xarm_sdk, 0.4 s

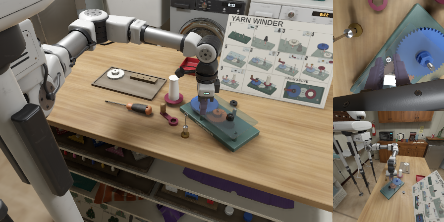R 631 -298 892, 0 0 -100, 94 34 0, 19. Base. Camera -60 -451 1470, 71 29 -64, 37 -93 -1
arm.set_servo_cartesian([630.7, -298.1, 892.3, 179.7, -0.1, 109.8])
arm.set_gripper_position(145)
base.move(0.0, 0.0, 0.0)

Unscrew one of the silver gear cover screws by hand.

arm.set_servo_cartesian([630.8, -297.8, 888.7, 179.7, -0.1, 109.8])
arm.set_gripper_position(142)
base.move(-0.1, -0.1, 0.0)
